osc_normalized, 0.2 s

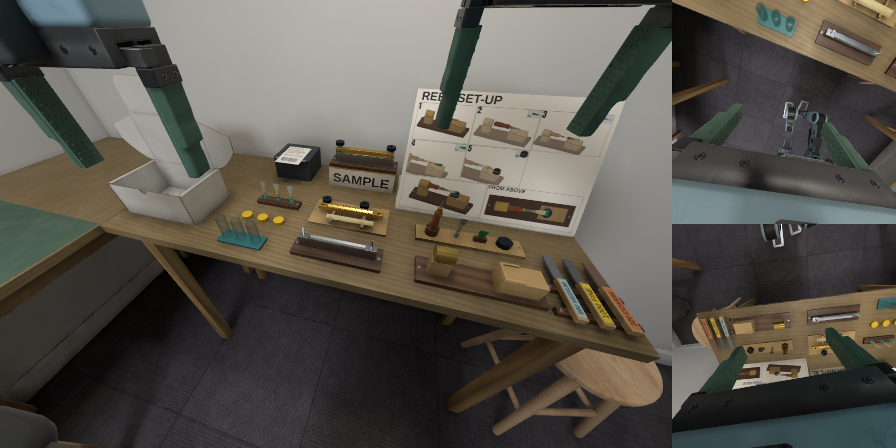R 485 -113 320, 0 0 -100, 0 100 0, 110. L 410 232 289, 0 0 -100, 0 -100 0, 110. Base. Camera 241 13 383, 74 12 -67, 16 -99 0

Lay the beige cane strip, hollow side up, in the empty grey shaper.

[0.000, 0.000, 0.000, 0.000, 0.000, 0.000, -1.00, 0.000, 0.000, 0.000, 0.000, 0.000, 0.000, -1.00, 0.160, 0.197, -0.038]
